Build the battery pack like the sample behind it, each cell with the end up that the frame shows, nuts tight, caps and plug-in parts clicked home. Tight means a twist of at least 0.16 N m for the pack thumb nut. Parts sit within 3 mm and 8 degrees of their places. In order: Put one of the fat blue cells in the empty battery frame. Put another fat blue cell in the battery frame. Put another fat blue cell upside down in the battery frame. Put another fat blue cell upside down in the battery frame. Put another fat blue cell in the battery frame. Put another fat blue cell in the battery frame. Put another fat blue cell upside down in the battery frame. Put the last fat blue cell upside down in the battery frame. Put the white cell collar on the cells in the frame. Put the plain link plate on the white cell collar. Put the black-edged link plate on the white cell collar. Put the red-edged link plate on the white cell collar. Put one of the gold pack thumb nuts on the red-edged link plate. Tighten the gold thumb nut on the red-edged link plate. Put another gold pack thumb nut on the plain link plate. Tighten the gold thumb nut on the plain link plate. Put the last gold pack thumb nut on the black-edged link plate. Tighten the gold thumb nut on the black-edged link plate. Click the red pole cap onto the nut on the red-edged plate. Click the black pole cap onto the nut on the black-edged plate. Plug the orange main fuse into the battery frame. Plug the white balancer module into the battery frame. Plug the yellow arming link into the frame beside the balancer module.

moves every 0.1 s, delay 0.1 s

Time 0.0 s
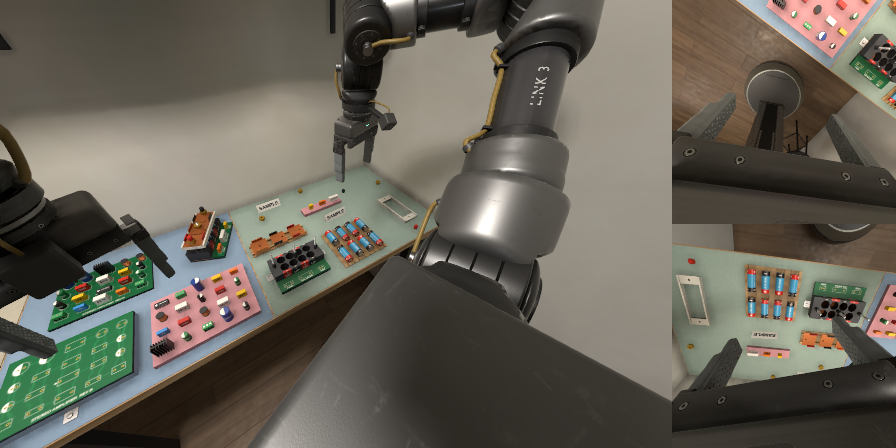C544 R508576382500600500438500422110e564496355 L430566287500600500562500579110e416475224 E448544

hold
L497500497500499500500
L492500492500498500500
L484500483500495500500
L475500473500493500500
L467500466500491500500
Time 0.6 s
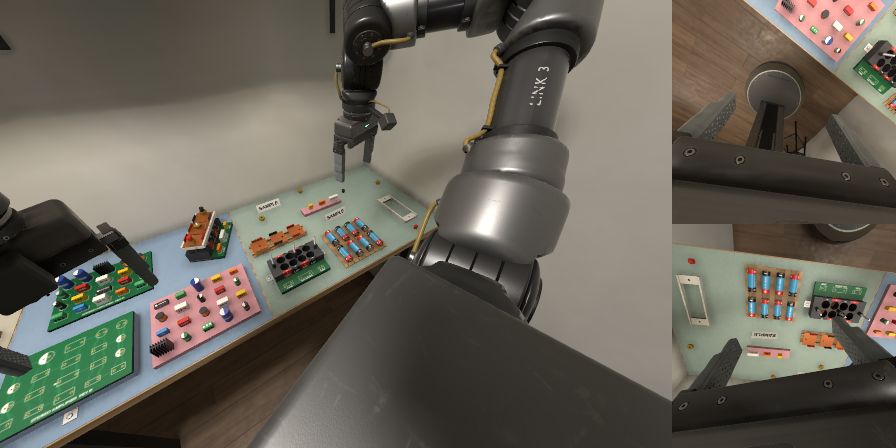C544 R508576382500600500438500422110e564496355 L425566282500600500558500582110e413475220 E448544

L462500461500489500500
L461500460500489500500
L461499460500489500500
L462499461500489500500e474510461
L462500461499488500500e470516462
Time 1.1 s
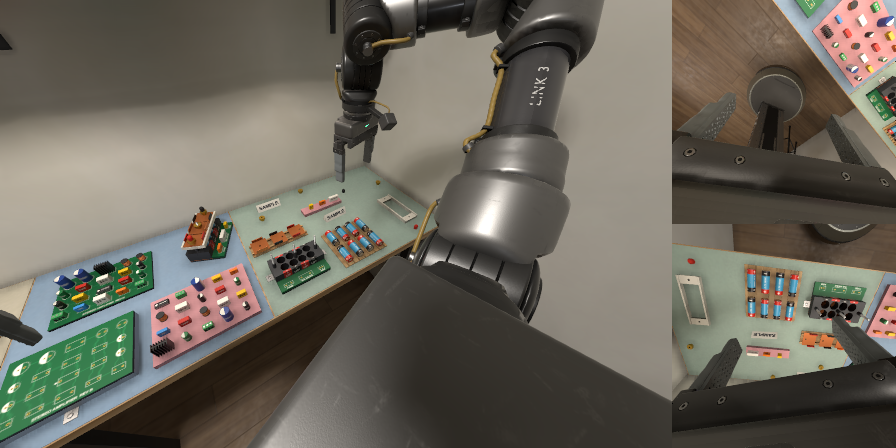C544 R508576382500600500438500422110e564496355 L405566262500600501541499591110e401475200 E448544

L461501461499489500500e470520463
L460500460499489501500e476520462
L462500461499489501500e485515464
L466500464499489501500e492510467
L473499472500491500500e496506475
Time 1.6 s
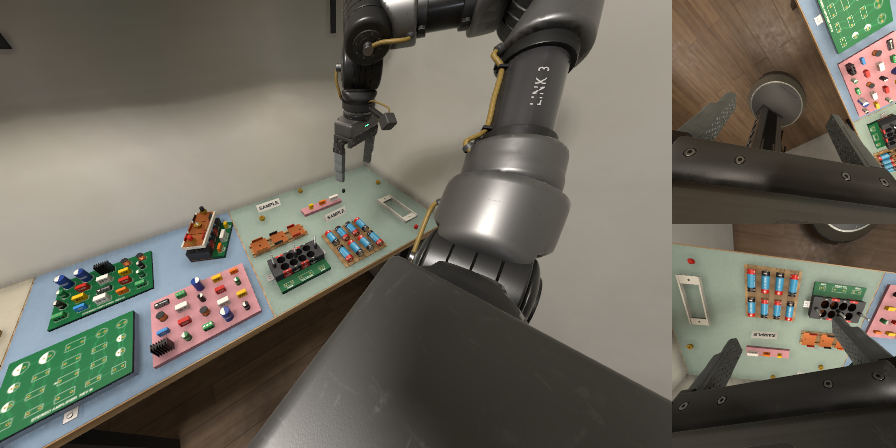C544 R508576382500600500438500422110e564496355 L385566242500600500522500598110e388484180 E448544

L482499481500494500500e498504484
L490499491
L496500497
hold
hold
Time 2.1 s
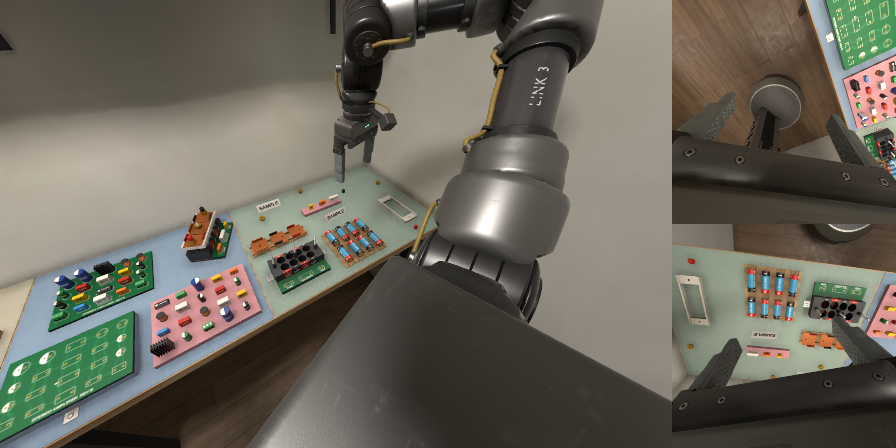C544 R508576382500600500438500422110e564496355 L378566234501600500514500599110e386487171 E448544

hold
R500498499 L500498500
R500494500e500494500 L500494500e501494501
R500488500e500488500 L500488500e500488501
R500482500e500482500 L500482500e500482501
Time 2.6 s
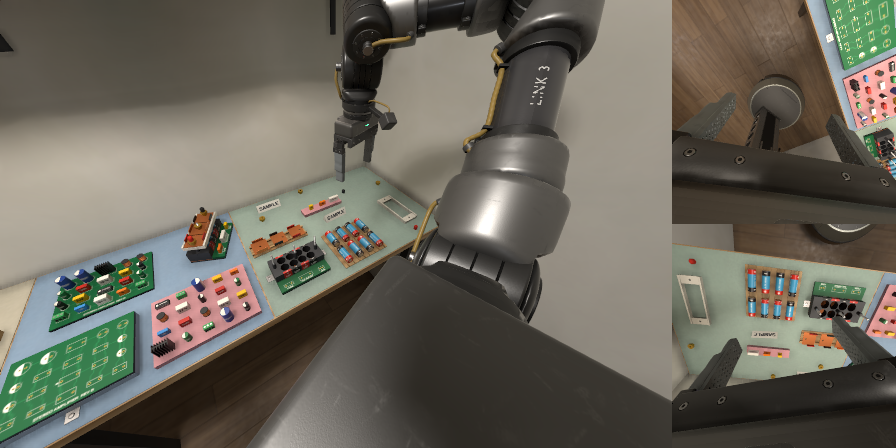C544 R508576382500600500438500422110e564496355 L378566235500600500515500599110e387487172 E448544

R500477499e500479499 L500478500e501479501
R500473499e500476497 L500473500e503476500
R500475500e500477498 L500475499e502477500
R500478500e500479500 L500478499e500479500
R500480500e500479501 L500480500e499479501
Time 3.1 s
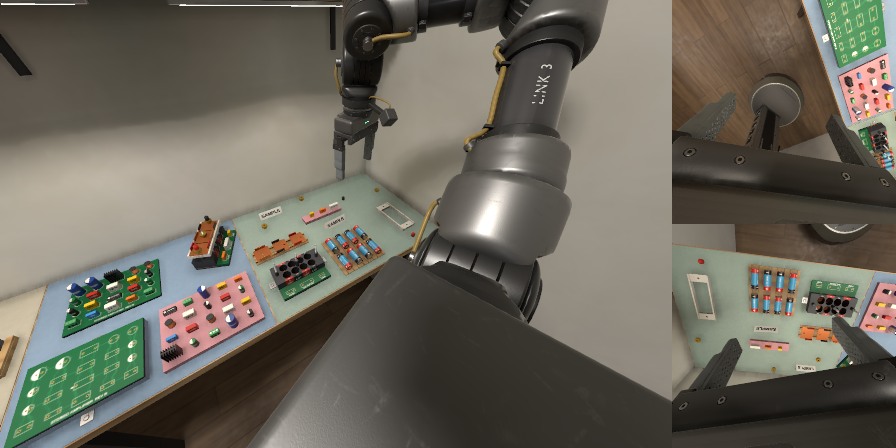C544 R508574382500600500438500422110e564496354 L378564235500600500514500599110e387487172 E448544

R500479500e500478500 L500479501e499478501
R500478500e500478500 L500478500e500478501
R500478500e500478500 L501478500e500478500
R500478500e500478500 L501478499e500478500
R500478500e500478500 L500478500e500478500
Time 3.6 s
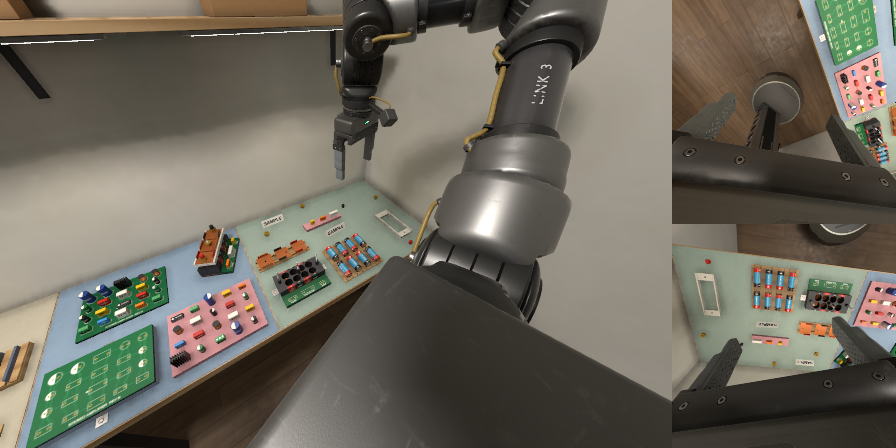C544 R508574382500600500438500422110e564496354 L378564235500600500515500599110e387487172 E448544

R500479500e500479500 L500479500e500479500
R500479500e500480500 L500480500e500480501
R500480500e500480500 L500480500e499480500
R500479500e500479500 L500479500e500479500
R500480499e500480501 L500480499e500479500
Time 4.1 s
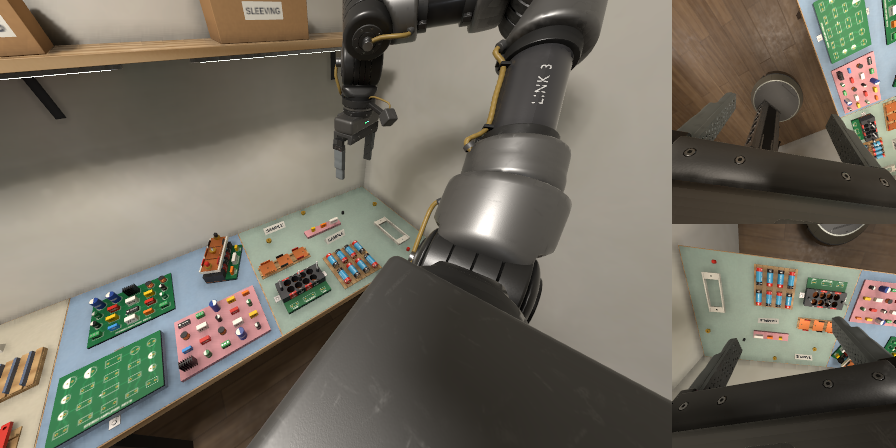C544 R508574382500600500438500422110e564496354 L378564235500600500515500599110e387487172 E448544

R500479499e500479500 L500479499e500479500
R500481500e500480501 L500481500e499480501
R500486500e501483503 L500485500e497482501
R500492500e501489503 L500492500e497488501
Le499496501
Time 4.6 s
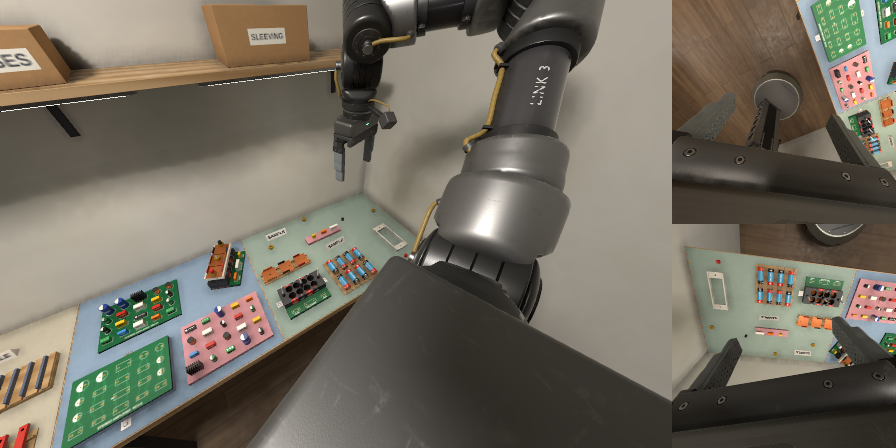C544 R508576382500600500438500422110e564496355 L378566235500600500515500599110e387487172 E448544

hold
hold
hold
hold
hold
R500501500500499500500 L500499500
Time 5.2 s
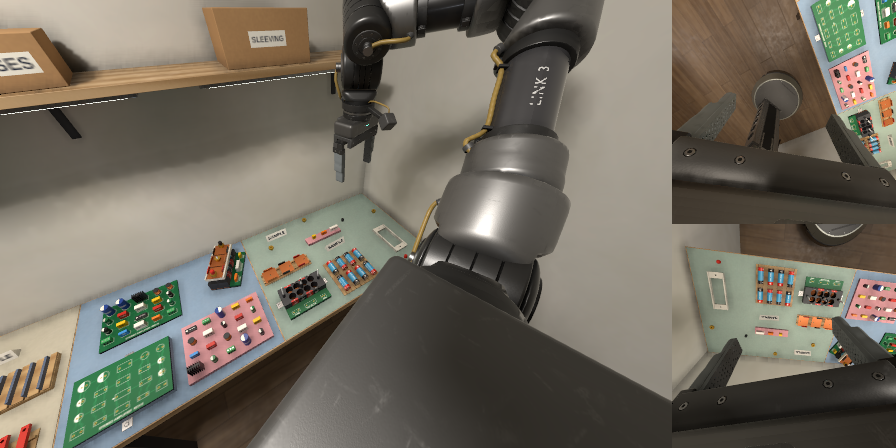C544 R508576382500600500438500422110e564496355 L378566235500600500515500599110e387487172 E448544

R500503502500497501500
R500506503500494502500
R500508504500492503500e504503501
R500511504500489503500e505503501
R500514505500487504500e506505502
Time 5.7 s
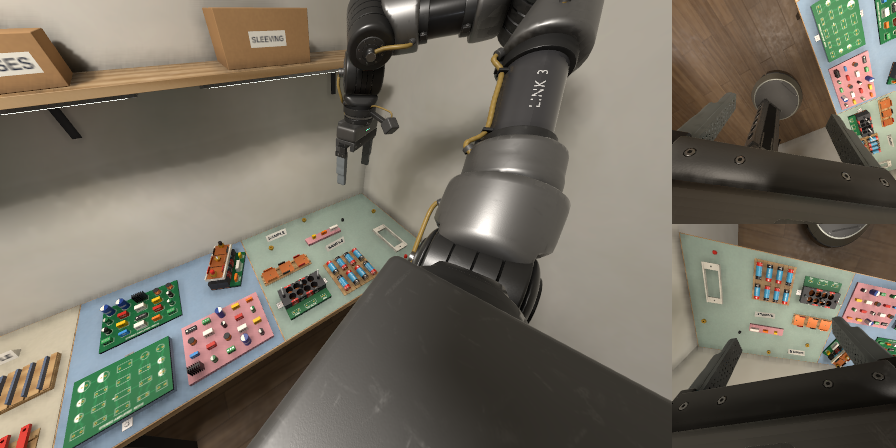C544 R508579384497600500446498416110e565497356 L378566235500600500515500599110e387487172 E448544

R500517506500484505500e508509503
R500519507501482506500e509510503
R499522508502480507500e511512503
R499525508503479508500e512513504
R498527508504477509500e513515504
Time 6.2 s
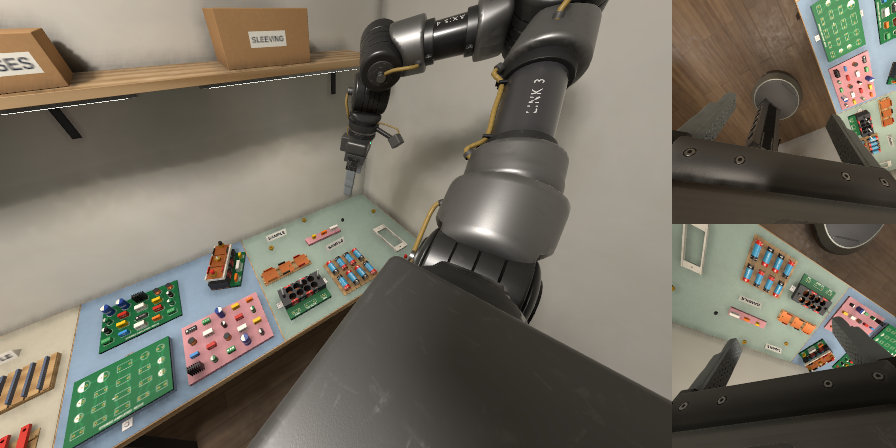C544 R508589387487599499476496403110e569501357 L378566235500600500515500599110e387487172 E448544

R497528508505476510500e514517505
R496530508507475511500e515520505
R495531508509475512500e516522504
R494532507511475512500e516524504
R493533507513474513500e516526505
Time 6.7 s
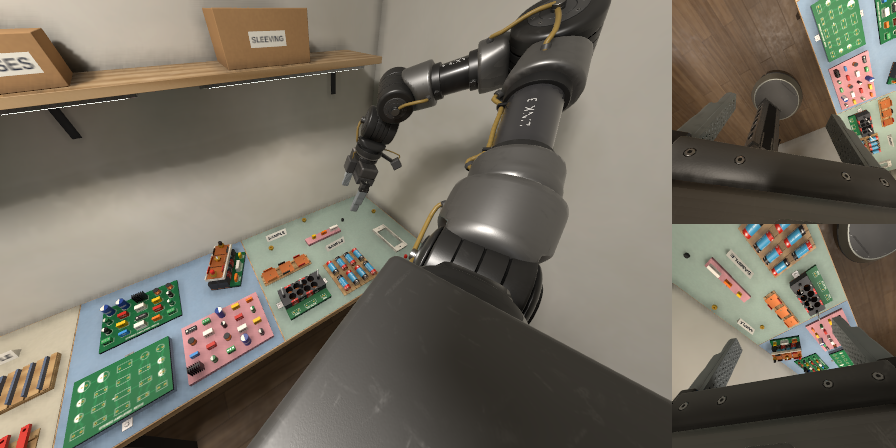C544 R506605391468595501521508402110e576511360 L378566235500600500515500599110e387487172 E448544

R492533507516475513500e516528505
R492534507518477512500e514531505
R492534506520478511500e514533504
R491533505522479510500
R491533503524481509500
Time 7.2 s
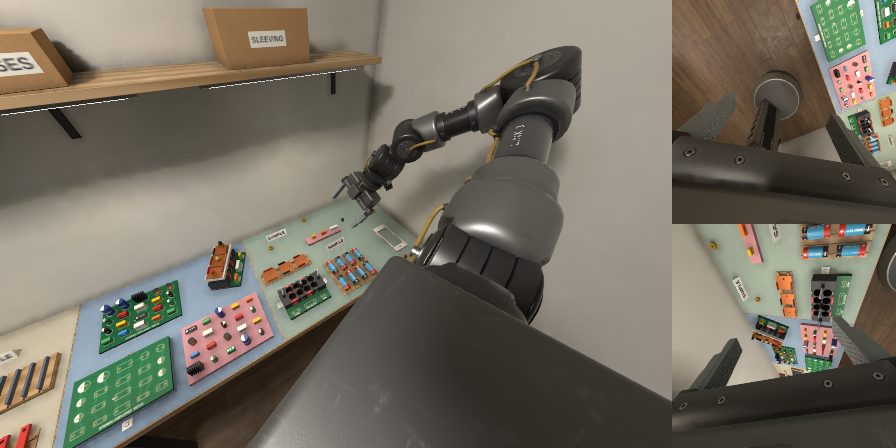C544 R501623395446584510554543428110e583527363 L378566235500600500515500599110e386487172 E448544

R492533501525483507500e509536503
R493532499525485505500e509537502
R494530498525487503500e506535502
R497531497526488500500e501535503
R499531495525489497500e500535503
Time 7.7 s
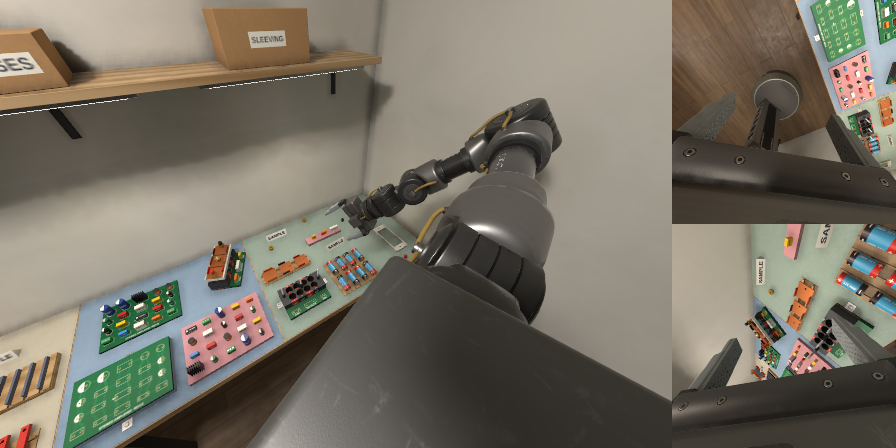C544 R497640395434570527564572472110e587546364 L378566235500600500515500599110e386487172 E448544

R500529493524491495500
R501528491523492493500
R503528489521493491500
R505527488520493489500e493531501
R506526487519493488500
